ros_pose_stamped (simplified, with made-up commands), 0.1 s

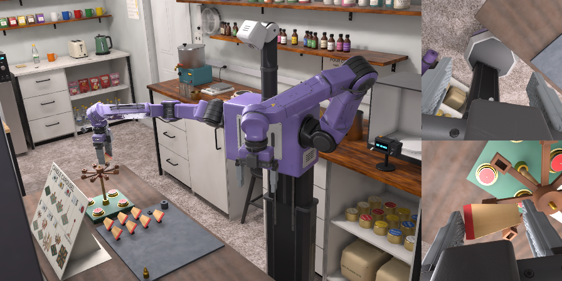R 350 -669 218, 0 0 -100, 88 47 0, 72. L 423 183 358, 0 0 -100, 25 -97 0, 94. Base. Camera 1396 832 987, -71 -60 -38, -62 78 -7
right_pose: {position: {x: 0.3497, y: -0.6695, z: 0.2182}, orientation: {x: 0.513, y: 0.859, z: 0.001, w: 0.000}}
right_gripper: {position: 0.0718}
left_pose: {position: {x: 0.4235, y: 0.1828, z: 0.3578}, orientation: {x: -0.992, y: -0.125, z: 0.002, w: 0.000}}
left_gripper: {position: 0.0940}
base: {forward: 0.0000, left: 0.0000, turn_left: 0.000}

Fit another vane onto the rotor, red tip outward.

right_pose: {position: {x: 0.3505, y: -0.6689, z: 0.2280}, orientation: {x: 0.513, y: 0.859, z: 0.001, w: 0.000}}
left_pose: {position: {x: 0.4235, y: 0.1828, z: 0.3577}, orientation: {x: -0.992, y: -0.125, z: 0.002, w: 0.000}}
